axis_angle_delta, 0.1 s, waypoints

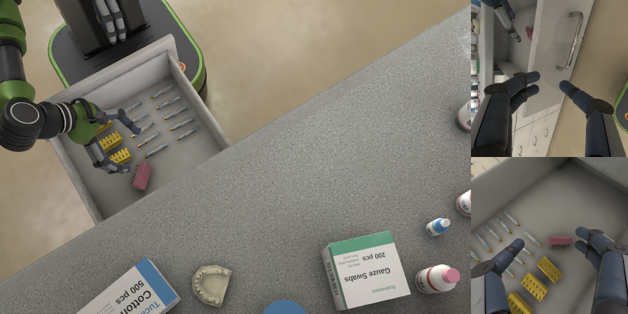R 553 -162 104, 54 43 -72, 71 -70 11, 77, tips 0 -48 145, 12 47 147, -12 47 147. L 304 -58 131, 75 -15 -64, -66 -13 -74, 29, tips 0 24 146, 12 -23 146, -12 -23 146. Camera 989 -164 1102, -28 18 -94, 54 84 0

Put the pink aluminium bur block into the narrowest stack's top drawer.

right position: 3.3 -0.8 -2.3; rotation: 0.83 0.42 -0.35 5.3; gripper: 7.7; thumb: 0.0 0.0 0.0; index: 0.0 0.0 0.0; middle: 0.0 -0.1 0.0
left position: -0.2 -4.3 -4.8; rotation: 0.78 -0.29 -0.56 12.9; gripper: 3.0; thumb: 0.0 0.0 0.0; index: 0.0 0.0 0.0; middle: 0.0 0.0 0.0
